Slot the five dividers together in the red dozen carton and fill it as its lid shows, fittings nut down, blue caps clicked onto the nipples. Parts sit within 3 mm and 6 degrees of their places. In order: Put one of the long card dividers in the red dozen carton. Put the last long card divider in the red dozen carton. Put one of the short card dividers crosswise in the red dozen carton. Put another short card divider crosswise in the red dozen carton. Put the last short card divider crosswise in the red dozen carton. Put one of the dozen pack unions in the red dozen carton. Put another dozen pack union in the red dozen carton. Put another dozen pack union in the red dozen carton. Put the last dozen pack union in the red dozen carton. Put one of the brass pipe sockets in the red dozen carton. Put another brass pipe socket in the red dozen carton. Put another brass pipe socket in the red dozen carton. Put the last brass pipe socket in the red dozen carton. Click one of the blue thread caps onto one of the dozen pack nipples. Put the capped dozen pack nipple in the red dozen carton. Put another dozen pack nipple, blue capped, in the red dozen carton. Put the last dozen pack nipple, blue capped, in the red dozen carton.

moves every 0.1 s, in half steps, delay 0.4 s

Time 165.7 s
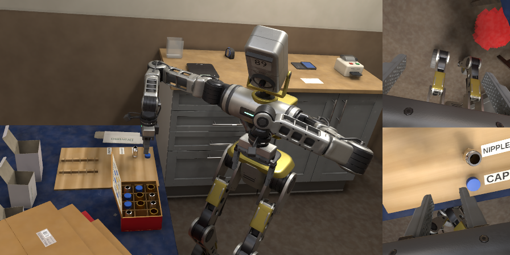C531 R478734586498600500484500599038e480674656 L568690495500600500420500560110e636652478

hold
hold
R499530498
R500560500500498500500e498504494
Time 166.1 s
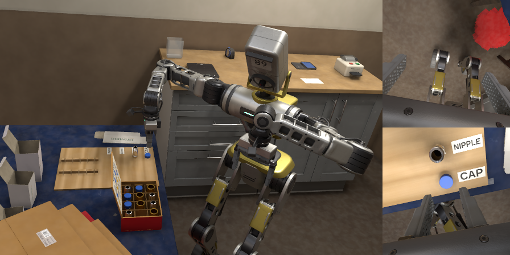C531 R479734596500600500484500599038e490676668 L568690495500600500420500560110e636652478

R498568501e496506495
R498558501
R500536500
R500514500
hold
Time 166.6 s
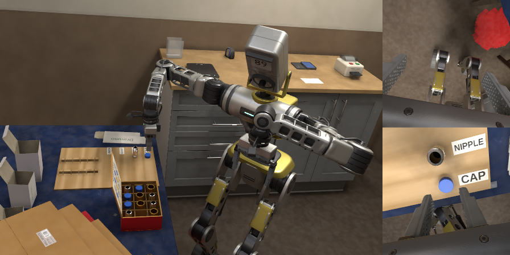C531 R479740596500600501483499599038e489676667 L568690495500600500420500560110e636652478

hold
R500500500500500500462
hold
hold
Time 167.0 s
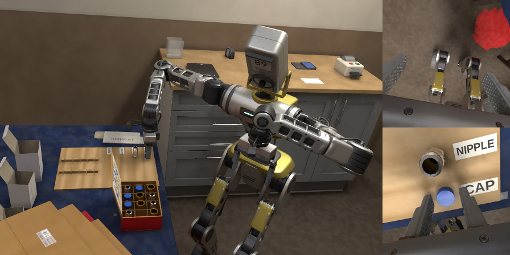C531 R479749596500600500483500598038e488676666 L568690495500600500420500560110e636652478

hold
R500496500
R500478500
R497456499
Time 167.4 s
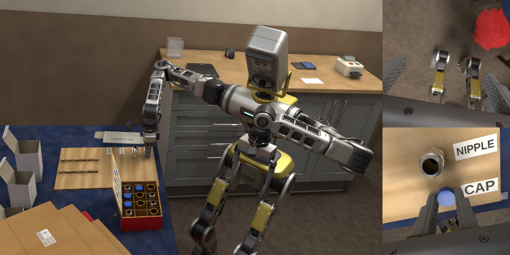C531 R479749597500600500483500598025e488676666 L568690495500600500420500560110e636652478

R489436498
R477424495
R459426493
R450436490
R452454489
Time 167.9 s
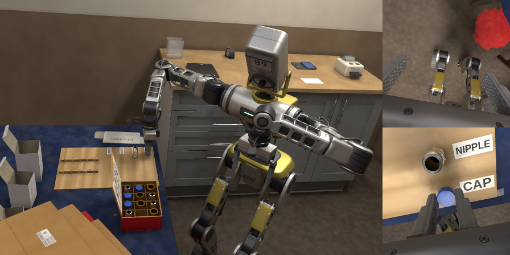C531 R478742596500600500483500599025e489676667 L568690495500600500420500560110e636652478

R461472492500500500500
R478488497
R491496499
hold
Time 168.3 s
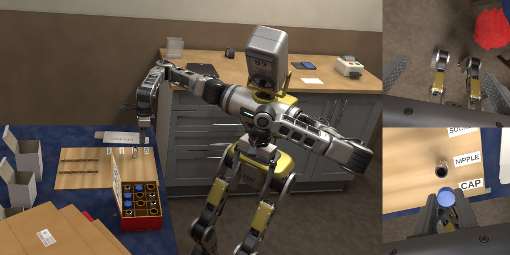C531 R471728595500600500483500599025e487676665 L568690495500600500420500560110e636652478

hold
R499528498
R499554498
R500554500
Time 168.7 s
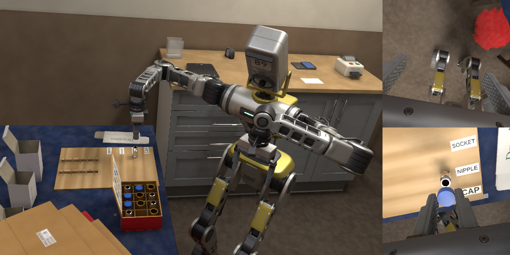C531 R465724594500600500483500598025e486675663 L568690495500600500420500560110e636652478

R500540500
R500530500
R500526500
R500526500
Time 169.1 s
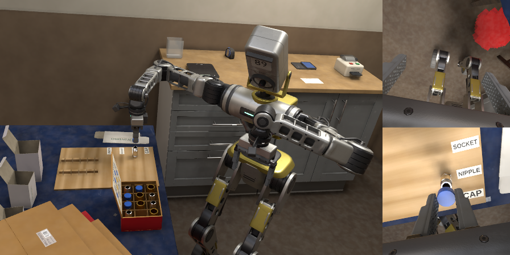C531 R465730594500600500483500598025e485675663 L568690495500600500420500560110e636652478

R500526500
R498520501
R498520501
hold
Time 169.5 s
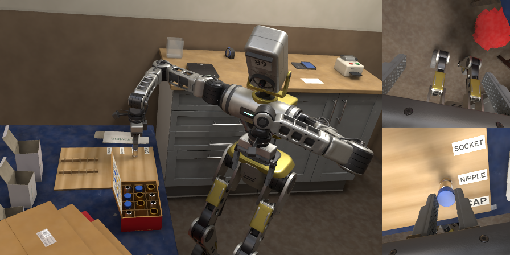C531 R465738594500600500483500598025e485675663 L568690495500600500420500560110e636652478

hold
R501506502
R501492502
R501464502
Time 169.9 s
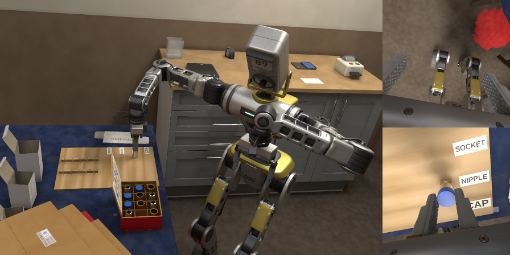C531 R465739594499600500483500598025e485675662 L568690495500600500420500560110e636652478

R500436500
R502424499
R504428494
R508456468
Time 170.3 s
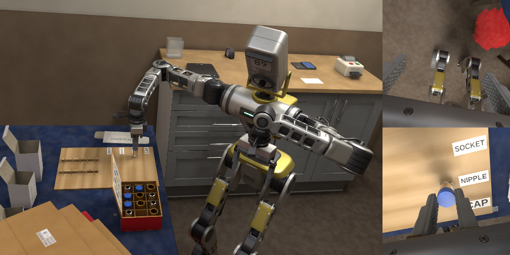C531 R465736594500600500483500599025e485675663 L568690495500600500420500560110e636652478

R512486437
R516500412
R519502398e454476410 Le502500499
R520502393e459468402
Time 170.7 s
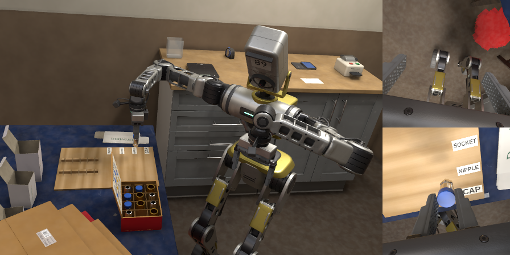C531 R466722591500600500483500599025e484674661 L568690495500600500420500560110e636652478

R519500392e467474399
R520502393
R520502393498502501500
R520500393
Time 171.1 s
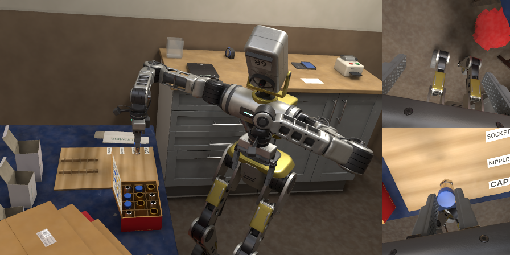C531 R469722573500600501483499598025e476671647 L568690495500600500420500560110e636652478

R519500392
R517500392
R518502394
R518500394
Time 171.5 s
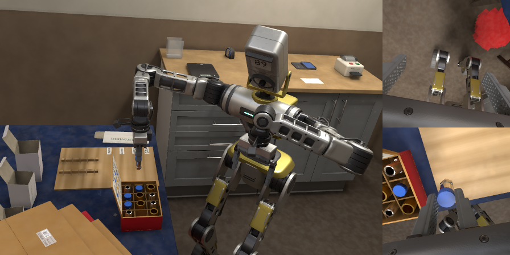C531 R473722547500600500484500599025e469666618 L568690495500600500420500560110e636652478

R517500392
R517500392
R517502397
R516502412
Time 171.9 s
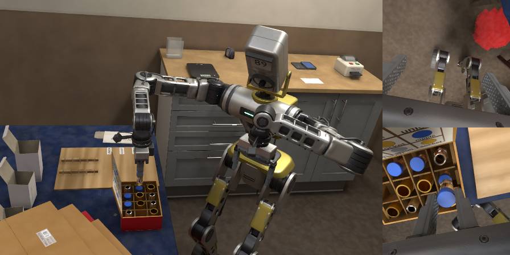C531 R477723526500600500484500599025e471666600 L568690495500600500420500560110e636652478

R510500433
R504500463498502501500
hold
R498500501500500500500
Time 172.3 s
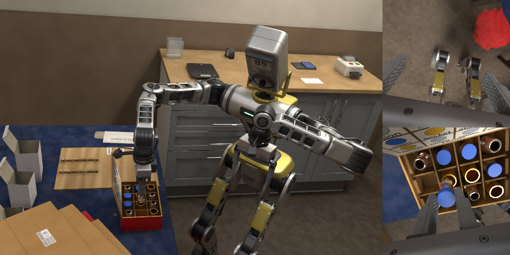C531 R481723503500600501484499599025e480666577 L568690495500600500420500560110e636652478

hold
hold
R500522500
R500548500500498500500
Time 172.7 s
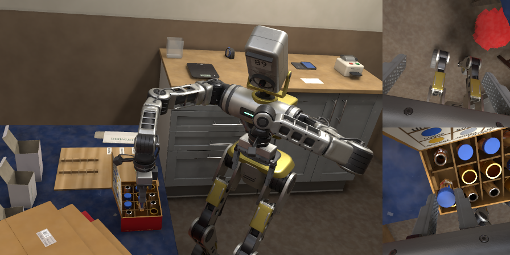C531 R481723496500600500485500599025e487667568 L568690495500600500420500560110e636652478

R500566500
R500568500
R501552502e501518496
R501534502
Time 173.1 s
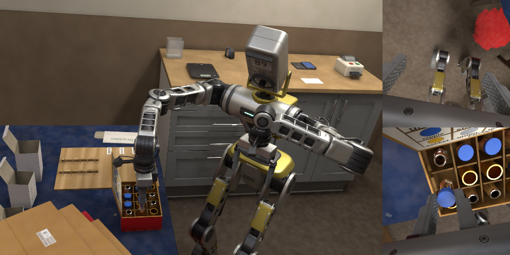C531 R482726496500600500484500599025e487668568 L568690495500600500420500560110e636652478

R500514500
hold
hold
R500502500500500500510
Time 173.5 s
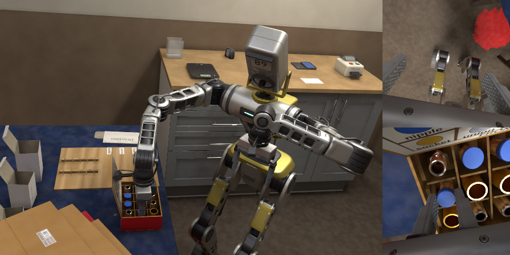C531 R482739496500600500484500599025e487674568 L568690495500600500420500560110e636652478

R500502500500500500504
R500496500
R500470500
R501440502
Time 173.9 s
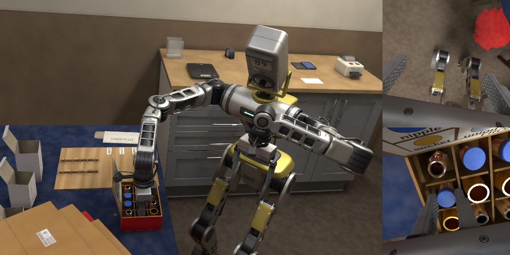C531 R482740496500600500484500599035e487675567 L568690495500600500420500560110e636652478

R509418514
R519410529500500500540
R531414546500500500540
R539424556500500500540
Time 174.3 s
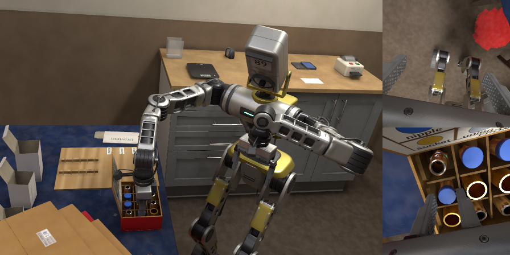C531 R482736496500600500484500599029e487674568 L568690495500600500420500560110e636652478

R536438553502500499540
R527454541501500497520
R514476523
hold
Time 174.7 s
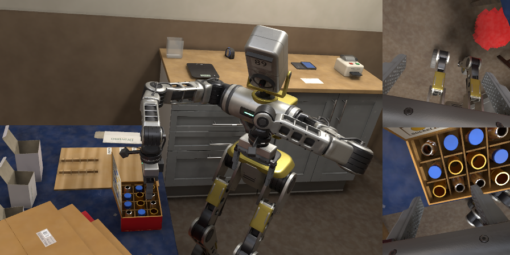C531 R487717504499600500483500599084e482664574 L568690495500600500420500560110e636652478

R502500499
hold
hold
hold
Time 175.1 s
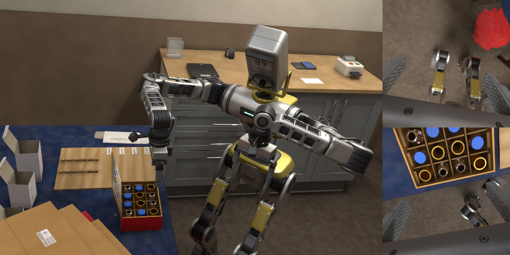C531 R492709511500600500483500599110e479659582 L568690495500600500420500560110e636652478

hold
hold
hold
hold
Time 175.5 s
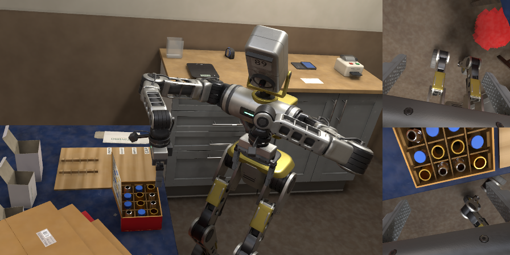C531 R492709511500600500483500599110e479659582 L568690495500600500420500560110e636652478

hold
hold
hold
hold
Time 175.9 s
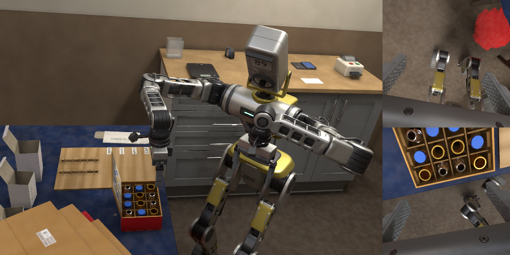C531 R492709511500600500483500599110e479659582 L568690495500600500420500560110e636652478

hold
hold
hold
hold
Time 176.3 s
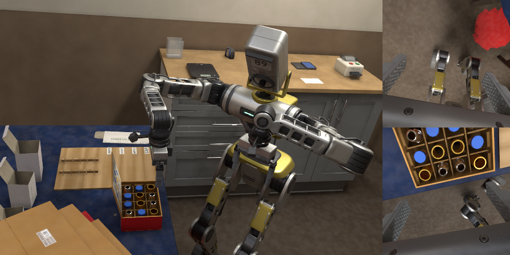C531 R492709511500600500483500599110e479659582 L568690495500600500420500560110e636652478

done
